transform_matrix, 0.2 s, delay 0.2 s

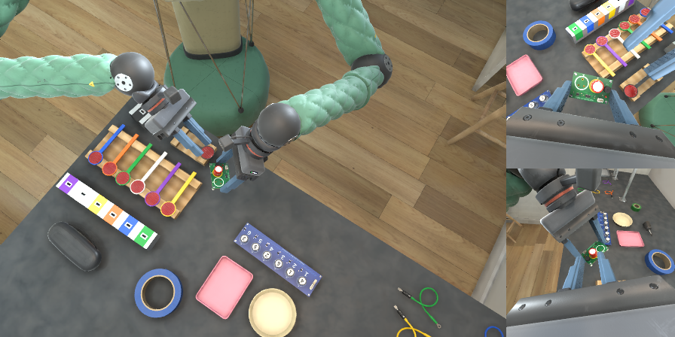R 726 -8 192, 58 57 -59, 80 -52 29, 26. L 777 36 126, 19 -61 -77, -98 -6 -20, 69. Camera 1064 77 976, -33 3 -94, 10 99 0
right matrix: 0.144 0.803 0.578 0.726 0.636 -0.523 0.568 -0.008 0.758 0.286 -0.586 0.192; gripper: 0.026
left matrix: -0.077 -0.979 0.189 0.777 -0.792 -0.055 -0.608 0.036 0.606 -0.196 -0.771 0.126; gripper: 0.069

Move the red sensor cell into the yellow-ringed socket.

right matrix: 0.141 0.805 0.576 0.692 0.636 -0.520 0.571 -0.049 0.759 0.286 -0.585 0.204; gripper: 0.050
left matrix: -0.085 -0.985 0.147 0.830 -0.815 -0.016 -0.579 0.030 0.573 -0.170 -0.802 0.115; gripper: 0.059
